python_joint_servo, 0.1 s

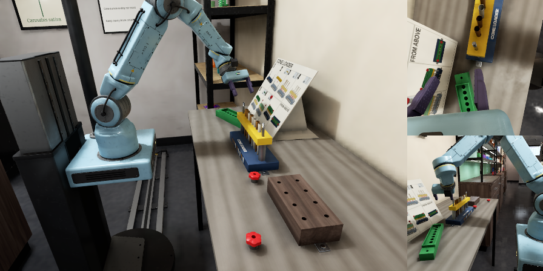R joints 11 30 43 109 -87 86 -72, 534 53 179, 21 -57 -79, -94 -33 -1, 68. Torso joints 509. Base. Camera 295 -897 428, 10 91 -40, 99 -12 -4
arm.servo_j([0.193, 0.523, 0.750, 1.904, -1.510, 1.503, -1.250])
arm.gripper.move(0.068)
torso.move(0.509)
base.move(0.000, 0.000, 0.000)

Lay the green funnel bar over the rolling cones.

arm.servo_j([0.068, 0.585, 0.744, 1.860, -1.543, 1.585, -1.207])
